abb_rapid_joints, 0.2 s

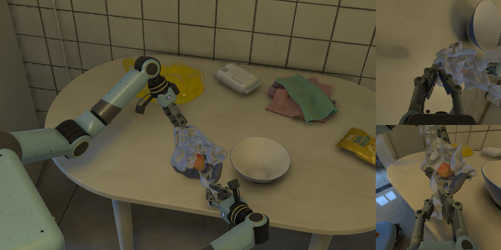R joints 53 -7 39 68 -82 88, 634 56 38, 3 96 -29, 100 -3 -1, 2. L joints 58 16 64 39 -101 -1, 681 289 108, 28 -42 -86, -10 -91 41, 2. Torso joints 321. Camera 15 -733 1234, 41 61 -68, 83 -55 1
T_ROB_R: MoveAbsJ [52.8,-7.3,38.7,68.5,-81.8,88.4], vmax, fine, tool0;
T_ROB_R: g_MoveTo 1.9;
T_ROB_L: MoveAbsJ [57.7,16.5,64.3,39.1,-101.1,-1.0], vmax, fine, tool0;
T_ROB_L: g_MoveTo 1.7;
Set_torso [320.7];

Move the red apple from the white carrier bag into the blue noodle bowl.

T_ROB_R: g_MoveTo 1.2;
T_ROB_L: MoveAbsJ [60.3,19.3,60.8,49.5,-104.2,1.8], vmax, fine, tool0;
T_ROB_L: g_MoveTo 0.0;
